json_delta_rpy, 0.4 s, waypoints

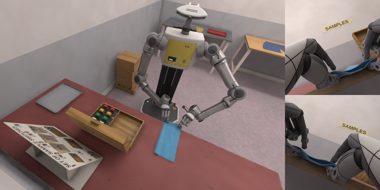R 569 24 10, 86 18 -47, 49 -10 87, 0, tips 17 42 131, 18 59 132, 7 47 79, -11 44 70. L 589 118 24, 73 -50 -47, -49 9 -86, 3, tips 16 -36 133, 17 -63 134, 7 -47 80, -11 -44 71. Base. Camera 1169 -109 847, -69 -10 -71, -23 97 10

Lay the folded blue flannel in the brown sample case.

{"right": {"position": {"x": 0.0, "y": 0.0, "z": 0.2}, "rotation": {"roll": 0.0, "pitch": -0.2, "yaw": 0.0}, "grip": 0.09, "thumb": {"thumb_x": -1.8, "thumb_y": -9.2, "thumb_z": 3.2}, "index": {"index_x": -2.1, "index_y": 10.2, "index_z": 3.6}, "middle": {"middle_x": 0.0, "middle_y": 0.0, "middle_z": 1.0}, "ring": {"ring_x": 0.0, "ring_y": 0.0, "ring_z": 1.0}}, "left": {"position": {"x": -0.3, "y": 0.1, "z": 0.1}, "rotation": {"roll": 0.0, "pitch": -0.1, "yaw": 0.0}, "grip": 0.08, "thumb": {"thumb_x": -0.8, "thumb_y": 2.4, "thumb_z": 1.2}, "index": {"index_x": -1.0, "index_y": -4.4, "index_z": 1.6}, "middle": {"middle_x": -1.0, "middle_y": -0.2, "middle_z": 0.6}, "ring": {"ring_x": 0.0, "ring_y": 0.2, "ring_z": -0.4}}, "base": {"forward": 0.0, "left": -0.1, "turn_left": 0.0}}
